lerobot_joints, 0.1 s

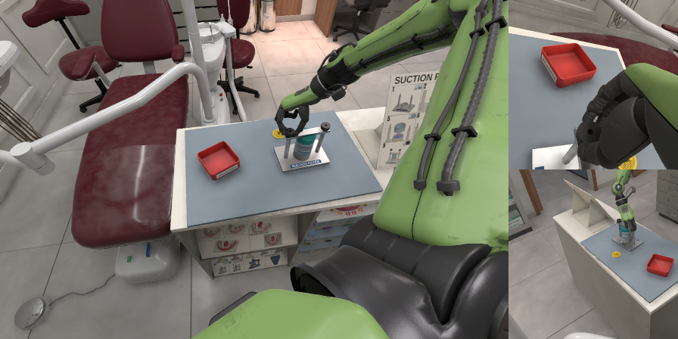R joints -46 123 88 37 98, 476 -384 150, -15 12 -98, 76 65 -4, 20, tips 15 29 124, 24 65 125, 6 64 124, -10 41 66. Torso joints 681. Base. Camera 112 -38 627, 50 -30 -81, -52 -86 0
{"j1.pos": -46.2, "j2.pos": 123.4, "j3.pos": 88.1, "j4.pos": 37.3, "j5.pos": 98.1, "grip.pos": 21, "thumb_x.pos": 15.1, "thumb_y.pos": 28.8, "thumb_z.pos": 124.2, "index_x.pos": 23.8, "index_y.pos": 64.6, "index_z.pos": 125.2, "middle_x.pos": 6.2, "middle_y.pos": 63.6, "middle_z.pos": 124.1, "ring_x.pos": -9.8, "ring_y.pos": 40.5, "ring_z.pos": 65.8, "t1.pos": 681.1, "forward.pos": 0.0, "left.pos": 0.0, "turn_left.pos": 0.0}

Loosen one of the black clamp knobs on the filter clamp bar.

{"j1.pos": -46.8, "j2.pos": 123.8, "j3.pos": 88.0, "j4.pos": 37.0, "j5.pos": 97.1, "grip.pos": 3, "thumb_x.pos": 18.0, "thumb_y.pos": 59.6, "thumb_z.pos": 111.7, "index_x.pos": 21.7, "index_y.pos": 50.1, "index_z.pos": 120.6, "middle_x.pos": 5.2, "middle_y.pos": 52.0, "middle_z.pos": 119.0, "ring_x.pos": -9.8, "ring_y.pos": 40.5, "ring_z.pos": 63.1, "t1.pos": 684.2, "forward.pos": 0.0, "left.pos": 0.0, "turn_left.pos": 0.0}
